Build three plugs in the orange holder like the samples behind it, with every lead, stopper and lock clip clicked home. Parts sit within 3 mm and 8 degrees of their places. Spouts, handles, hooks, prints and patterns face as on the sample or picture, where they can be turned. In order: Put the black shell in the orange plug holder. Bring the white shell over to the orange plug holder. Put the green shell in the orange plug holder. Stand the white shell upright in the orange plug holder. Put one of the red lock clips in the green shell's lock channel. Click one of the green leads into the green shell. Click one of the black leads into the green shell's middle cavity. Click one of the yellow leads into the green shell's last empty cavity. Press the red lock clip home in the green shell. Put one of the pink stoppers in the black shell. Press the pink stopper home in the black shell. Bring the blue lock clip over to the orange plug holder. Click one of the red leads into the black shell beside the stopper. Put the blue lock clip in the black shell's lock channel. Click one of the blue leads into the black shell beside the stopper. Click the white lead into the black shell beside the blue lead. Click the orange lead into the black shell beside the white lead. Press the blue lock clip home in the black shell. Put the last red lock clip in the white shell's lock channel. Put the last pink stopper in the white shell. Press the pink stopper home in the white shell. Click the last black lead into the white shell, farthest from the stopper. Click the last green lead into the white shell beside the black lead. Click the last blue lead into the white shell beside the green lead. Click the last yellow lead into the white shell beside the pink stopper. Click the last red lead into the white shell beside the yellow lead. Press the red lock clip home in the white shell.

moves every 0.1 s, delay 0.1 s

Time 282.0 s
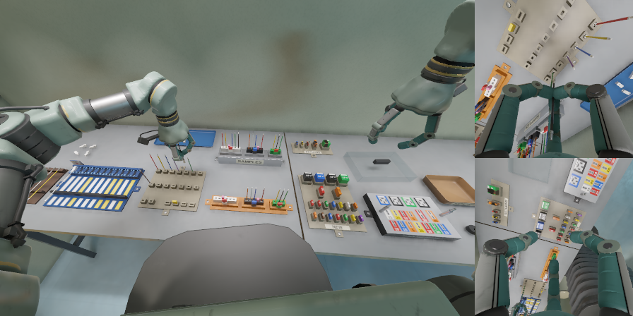C548 R597571333500600500472500404058t500463646i532519647m468518647e634528275 L451609351500600500410500543000t500506631i507496632m494497632e395553307

L550502462
L551503462
L550503462
L550503463
L550506465500501500500
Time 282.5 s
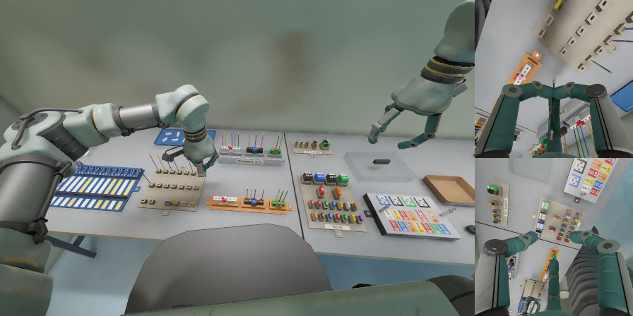C548 R597571333500600500472500404058t500463646i532519647m468518647e633528275 L473611335500600500410500543000t500506631i507496632m494497632e406556313

L549511468
L541517475
L531520482
L517520490
L507516495
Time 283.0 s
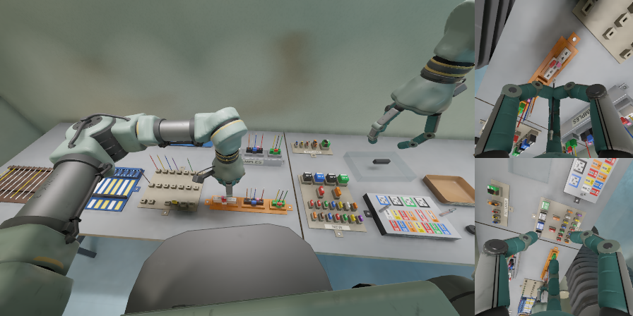C548 R596571333500600500472500404058t500463646i532519647m468518647e633528275 L493617322499600500410499544000t500506631i507496632m494497632e424563318

L501509498
hold
L499500499
hold
hold
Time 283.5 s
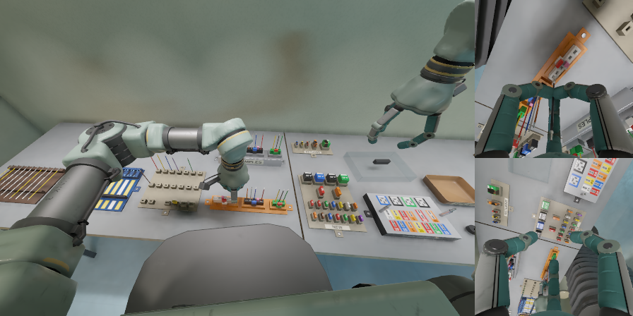C548 R596571333500600500472500404058t500463646i532519647m468518647e633528275 L496621321500600500410500544000t500506631i507496632m494497632e426566318

L499500498500499498500
L498501498499499496500m527512470
hold
L498501499500500498500
L500503499
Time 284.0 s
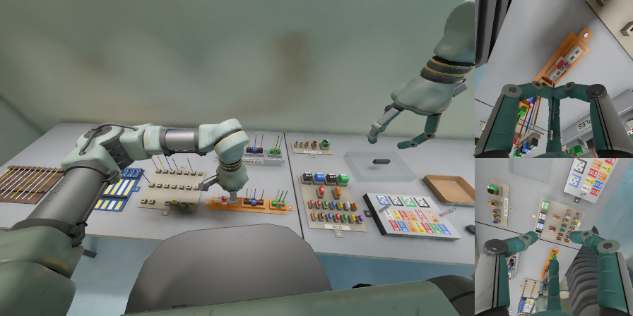C548 R596571333500600500472500404058t500463646i532519647m468518647e633528275 L495622321503600499410503543000t500506631i507496632m494497632e424568318

L500505499
L500508499
L499510499
L499513499
L499515499
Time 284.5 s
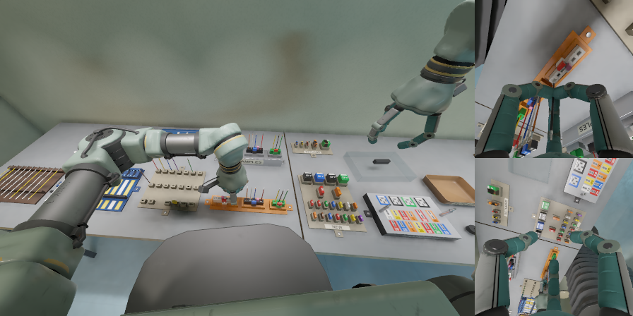C548 R596571333500600500472500404058t500463646i532519647m468518647e633528275 L496625321503600499410503543000t500506631i507496632m494497632e424570317

L499515499
L499514499
L499514499
L498516498i475515472m525514471
hold
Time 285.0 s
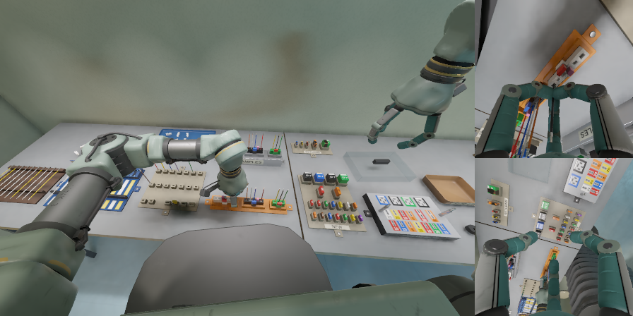C548 R596571333500600500472500404058t500463646i532519647m468518647e633528276 L496629322504600500410503543000t500506631i507496631m494497631e424573317

hold
L498515499
hold
hold
L498507498
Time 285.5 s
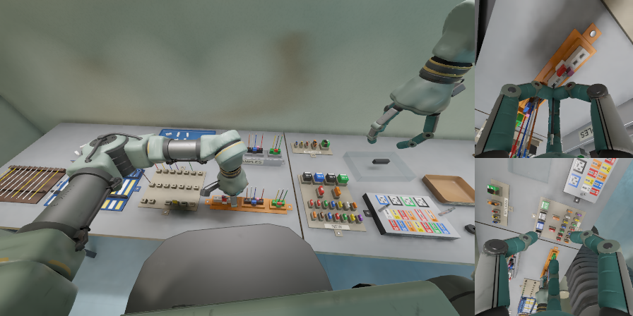C548 R596571334500600500472500404058t500463646i532519647m468518647e633528277 L496630322504600500410504543000t500507630i507496630m494497630e423574317

L498501498t500486489i480512481m521511481
L498500498t500495497i492505495m508505495
Lt500501500i500500499m500500499
Lt500502500i501499500m499499500
Lt500504500i503498500m497498500
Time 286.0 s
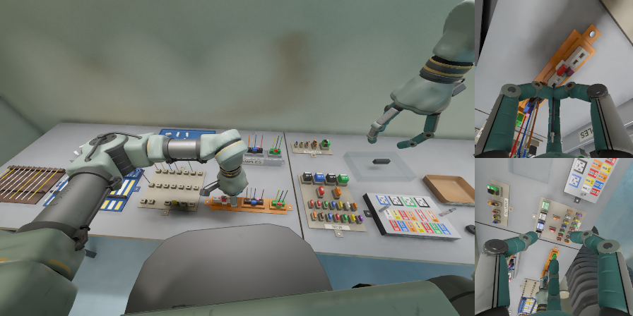C548 R596571333500600500472500404058t500463646i532519647m468518647e633528276 L496629321504600499410503543000t500507630i507496631m494497631e423573317

Lt500505500i504498500m496498500
Lt500506501i505497501m494496501
hold
Lt500503502
Li502499501
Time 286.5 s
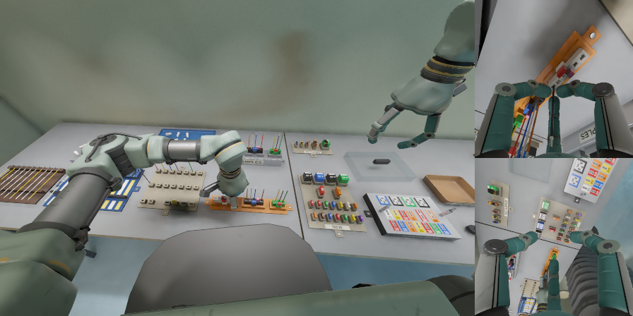C548 R596571333500600500472500404058t500463646i532519647m468518647e633528275 L496630321503600499410503543012t500514631i512493631m488493632e423573316

L499497499t500501501
L497491500
L492483503
L484470509
L474461515
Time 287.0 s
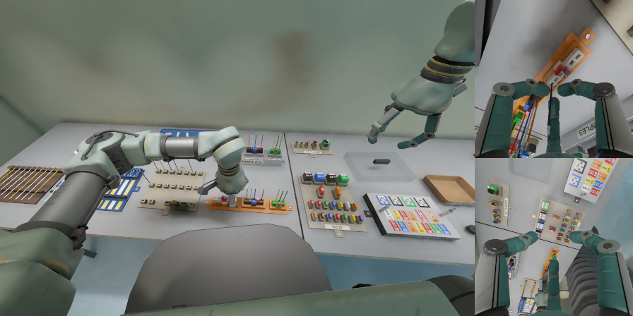C548 R596571333500600500472500404058t500463646i532519647m468518647e633528275 L494626322503600500410503543015t500515632i514492632m486492632e423572317

L464462524i499501500m501500500
L456470531500500501500
L452478537
L450483539500500502500
L450488539
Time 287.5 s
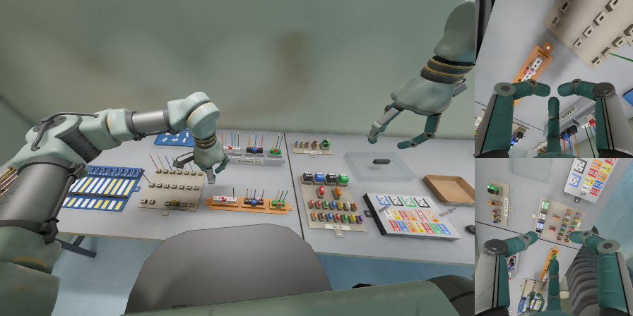C548 R596571333500600500472500404058t500463646i532519647m468518647e633528275 L477612335503600499410503543014t500515632i513493632m487492632e410559314

L450492538m500500501
L454499536501500501500
L459504531
L470507522
L481505514500500501500
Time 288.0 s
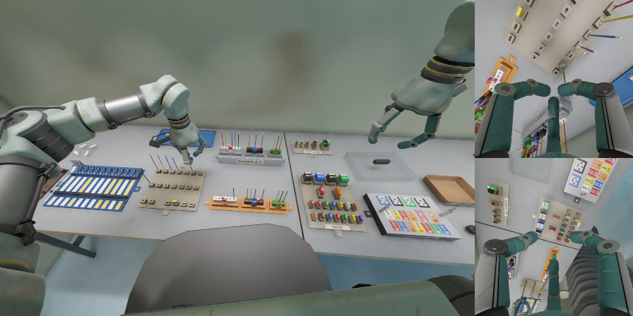C548 R597571333500600500472500404058t500463646i532519647m468518647e633528275 L456611351501600499410501543014t500515632i513493632m487492633e399554309

L491503506
hold
hold
hold
L497503495501500500500
L496509492502501500500
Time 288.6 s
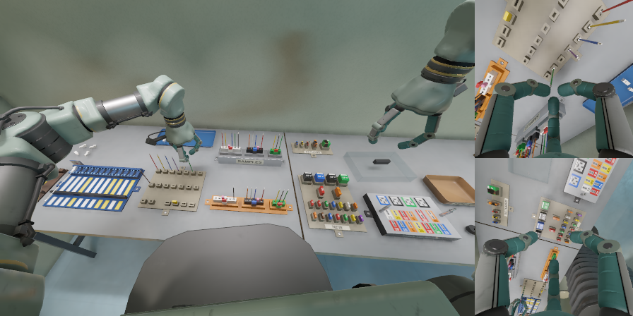C548 R597571333500600500472500404058t500463646i532519647m468518647e633528275 L453613354500600499410501543014t500515632i513493632m487492633e398554309

L497520493
L500528498
L501533502
L502532503t500496501i497502501m504503500
L501525502i496502501m505503500
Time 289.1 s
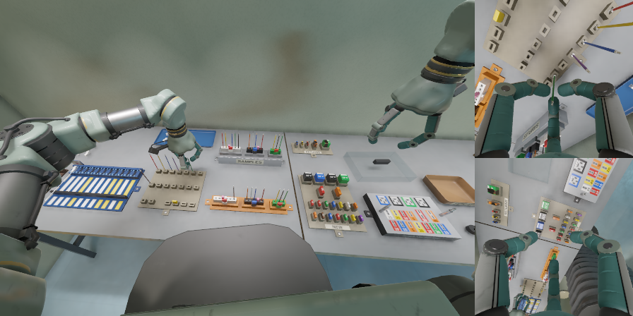C548 R597571333500600500472500404058t500463646i532519647m468518647e634528275 L452622353500600501410500544014t500515632i513493632m487492633e397560308

L500516501t500495500
L499507500t500495500i495503500m505503500
Lt500495500i495503500m505503500
Lt500495500i495503500m505503500
Lt500496497i495503495m506503495
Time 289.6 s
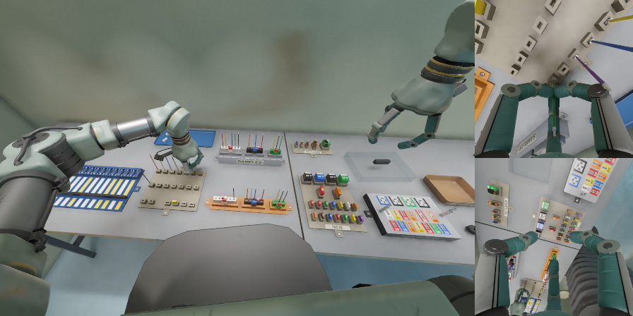C548 R597571333500600500472500404058t500463646i532519647m468518647e633528275 L453630354500600501410500544001t500509633i507496633m493496634e399565308

Lt500489490i484509484m516509484
L499498499t500482482i476514471m524514471
L499491499t500481482i474515469m526514469
L500481498t500480482i473515469
L501464497i473515470m527514470
